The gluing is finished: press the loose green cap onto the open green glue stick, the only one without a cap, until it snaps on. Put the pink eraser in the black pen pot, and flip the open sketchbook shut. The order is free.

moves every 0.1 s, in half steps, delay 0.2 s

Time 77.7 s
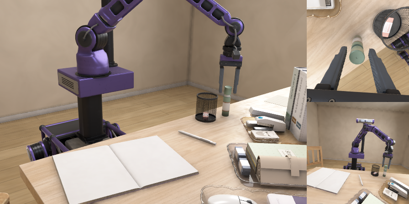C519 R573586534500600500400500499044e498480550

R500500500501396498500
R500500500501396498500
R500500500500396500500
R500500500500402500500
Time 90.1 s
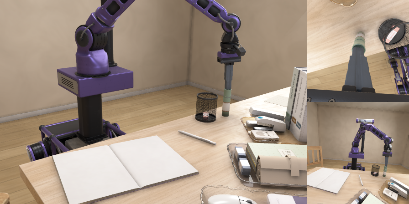C519 R574582535503600507402504482000e496482543

R490556501477500495500
R489556498492498483500
R489556495510498481500
R492556494525498495500
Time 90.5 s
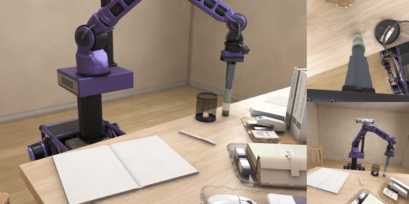C519 R574582536504600493402503482000e495478549

R494556498526498515500
R494556501510500528500
R492556504493498529500
R492556504490498512500
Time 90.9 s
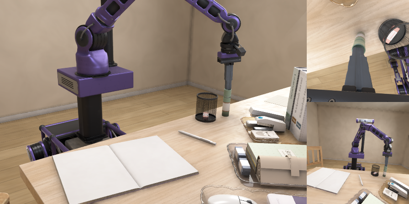C519 R574582535501600506402502482000e496482543

R489556502494500494500
R488556499498500492500
hold
hold
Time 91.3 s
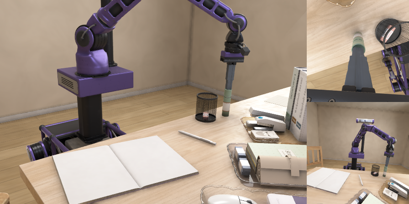C519 R574583536502600500402501482000e496480546

R493556500490498508500
R493556500483500508500
R492556497493500496500
R492556494511498483500
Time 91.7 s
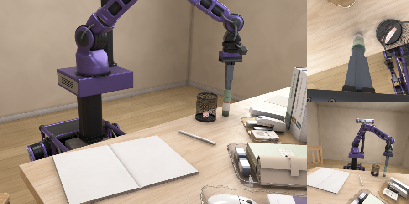C519 R574582536501600495402500482000e497479549

R492556494525498495500
R494556498526498515500
R494556501510498528500
R493556503490498529500
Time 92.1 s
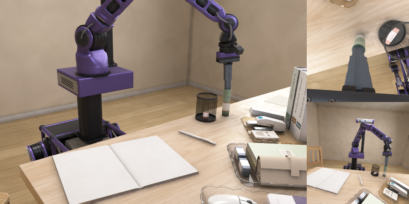C519 R574583535507600504402508482000e494480542

R492556504478498515500
R490556501477500495500
R488556497490500482500
R491556496510498481500
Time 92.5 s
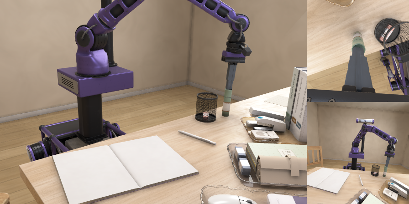C519 R574583536497600496402496482000e497481548

R491556496524498497500
R494556498526498515500
R494556501511498527500
R493556503492498531500
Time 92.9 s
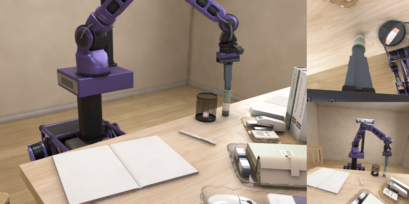C519 R574583535505600505402506482000e494480542

R492556504478498515500
R490556501477500495500
R488556497492500483500
R491556496510498481500
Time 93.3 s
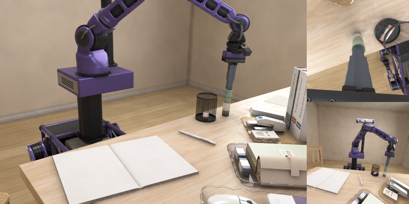C519 R574583536497600495402497482000e497481548

R491556496525498495500
R494556498526498515500
R494556501510498528500
R493556503493498529500
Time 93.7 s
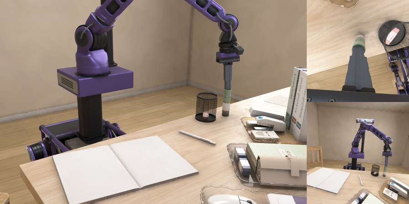C519 R574583535507600504402508482000e494480541

R491556503490500512500
R489556502494500494500
R488556499498498492500
hold
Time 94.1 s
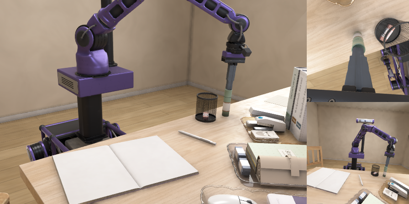C519 R574583536498600500402498482000e496481544

hold
hold
R497528498
R501498496
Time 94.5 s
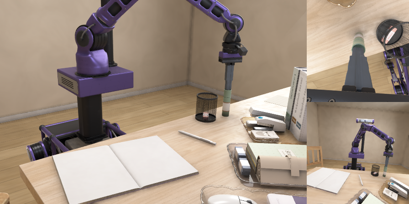C519 R574583536502600500402502481000e495480544

R498454496501500503500
R490416493
R464430471498508492500
R441470444497516486500e428442500
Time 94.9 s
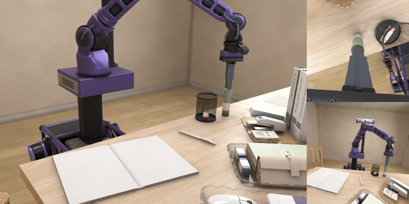C519 R573576535500600500402500482000e492477545

R426492427497518483500e425446498
R426502427497518483500e427456498
R424508423497518483500
R423508425497518483500
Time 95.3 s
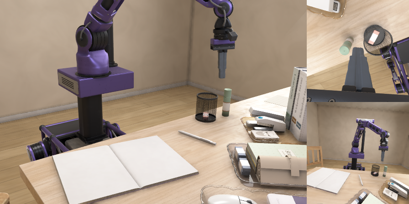C519 R560570523510599497401510492000e476466545

R424508423497518483500
R424508423497518483500
R424508423497520483500
R423506425497520483500
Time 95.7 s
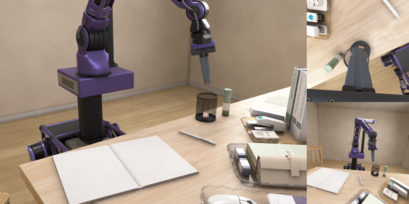C519 R544571507522597492403523505000e463460544

R423506425497518483500
R424508423495518482500
R424506423495518482500
R424506423497518483500
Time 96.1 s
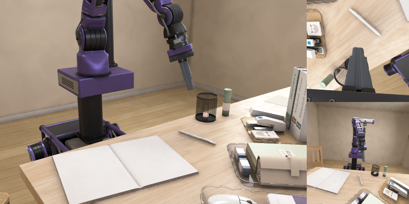C519 R527572490533593486408536518000e451458541

R422506422498520482500
R424506423498520482500
R421506424497518483500
R422506422497518483500
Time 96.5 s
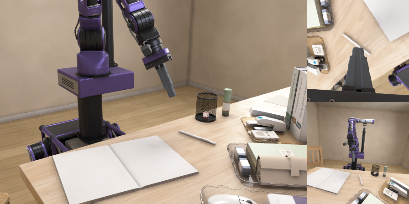C519 R508574472544587477419549531000e437459535

R422510422495520482500e398536454
R424514423495520482500e389546453
R423524425497516483500e400554456
R425536429499512487500e413562457
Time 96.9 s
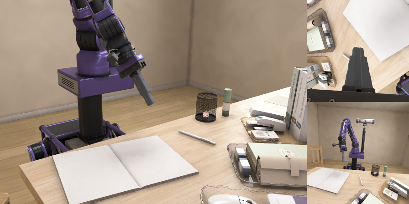C519 R491576455551580468431560540000e416466525

R430548432e428566457
R434558437498502499500
R438568442
R442572447
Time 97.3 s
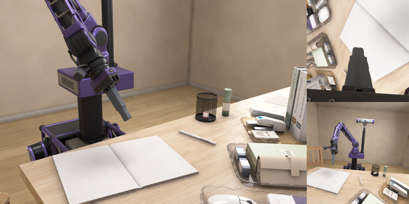C519 R477584442553577465436564543000e400480516

R450566455
R463558466e466562475
R477548480e474550481
R488538492e488534485
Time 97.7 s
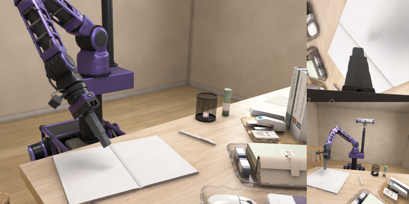C519 R465600431553577465436564543000e392495509

R498520499e498514492
R500508500e501504498
Re503498499
hold
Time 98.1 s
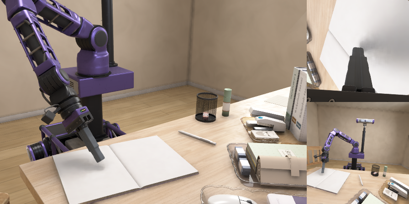C519 R464605430553577464436564543000e391499507

hold
hold
R500504500
R500506500
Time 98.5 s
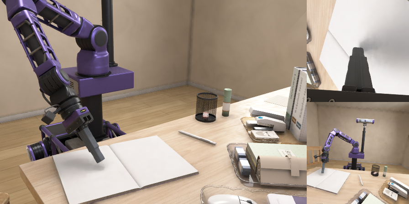C519 R464605430553577464436564543000e391499507

R500508500
R500508500
R500508500
R500508500
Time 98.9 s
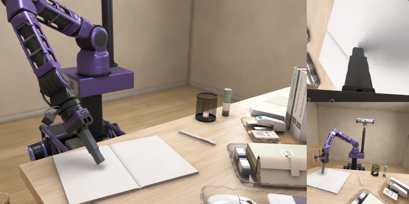C519 R464607430553577464436564543000e391500506

R500510500
R500510500
R500500500
hold
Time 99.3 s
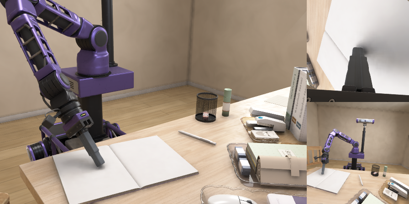C519 R464608430553577464436564543000e390501506

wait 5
R500504500
R500506500
R496506507
R491506513
R483506522
